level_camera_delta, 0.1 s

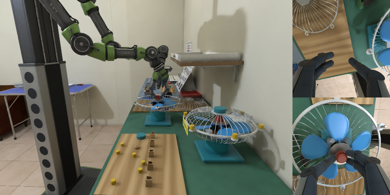R 59 247 972, -14 99 1, -99 -14 4, 22, tips 0 -21 145, 12 19 146, -12 18 147. L 87 234 1193, -1 100 0, -41 -1 -91, 36, tips 0 27 146, 12 -26 146, -12 -26 147. Base. Camera 407, -1 25 97, 100 3 0

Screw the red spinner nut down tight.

R499500499500553500484t500507498i500496499m500494498 L500500500500500500499t500500500i500501500m500500500 B500500500
